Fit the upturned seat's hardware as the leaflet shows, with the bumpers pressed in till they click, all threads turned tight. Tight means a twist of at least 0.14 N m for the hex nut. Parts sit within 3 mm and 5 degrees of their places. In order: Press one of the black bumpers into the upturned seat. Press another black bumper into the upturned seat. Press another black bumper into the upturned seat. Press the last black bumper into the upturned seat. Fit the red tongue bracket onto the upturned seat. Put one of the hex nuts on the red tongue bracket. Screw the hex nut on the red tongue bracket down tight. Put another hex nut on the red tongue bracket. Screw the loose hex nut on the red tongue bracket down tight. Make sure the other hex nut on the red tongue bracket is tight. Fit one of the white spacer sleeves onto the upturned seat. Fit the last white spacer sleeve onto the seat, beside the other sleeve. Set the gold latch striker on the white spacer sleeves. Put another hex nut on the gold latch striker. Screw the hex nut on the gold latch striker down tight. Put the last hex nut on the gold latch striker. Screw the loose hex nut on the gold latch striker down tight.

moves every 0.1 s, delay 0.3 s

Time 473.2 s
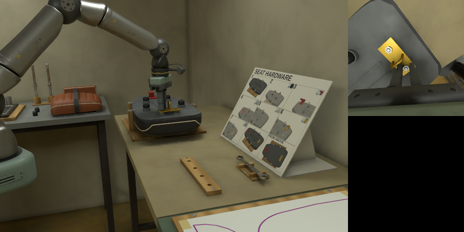C514 R485573572500600499466500406023e412478533

hold
R500490500
R499480500500499500506
R495475496499496497500
R491475492498492494540
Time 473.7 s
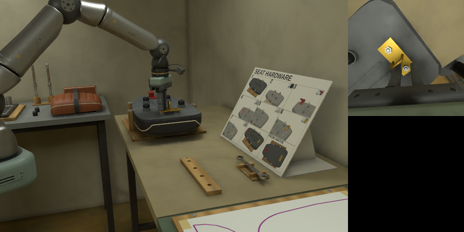C514 R485573572500600499465499406020e412478533

R486476487498486489540
R483478484497481484514
R482478484498479482500
R484478486499479482500
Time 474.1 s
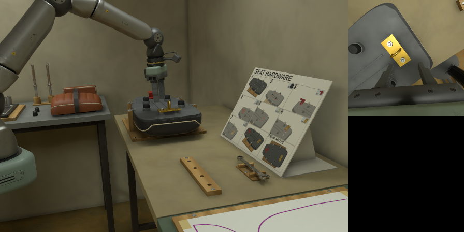C514 R482562570507600498474500404066e406472530

R486478488501481483500
R486479490502483486500
R489482491501488490500
R492486494501493494500
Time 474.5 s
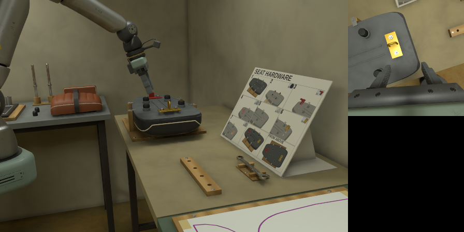C514 R474552563534594502505500400070e389458519

R496493498
R499498499500499499500
hold
hold
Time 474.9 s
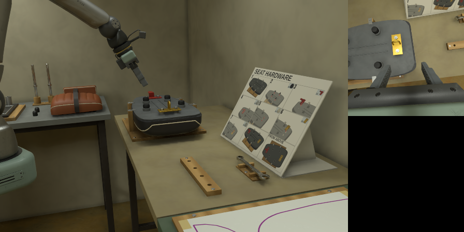C514 R469545560546588510521500402070e378452507

hold
hold
hold
hold
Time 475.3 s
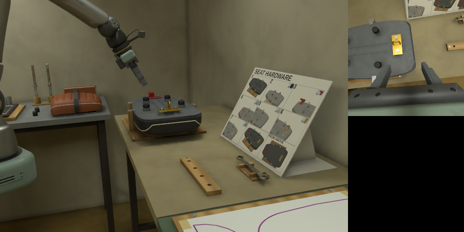C514 R469545560546588510522500402070e377451507

hold
hold
hold
hold
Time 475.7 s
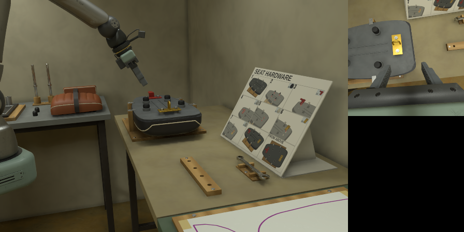C514 R469545560546588510522500402070e377451507

hold
hold
hold
hold
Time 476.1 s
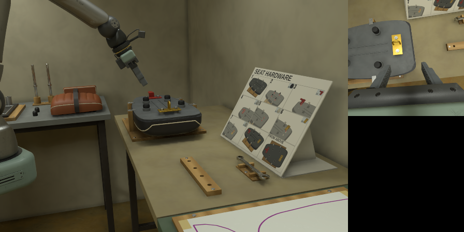C514 R469545560546588510522500402070e377451507

done
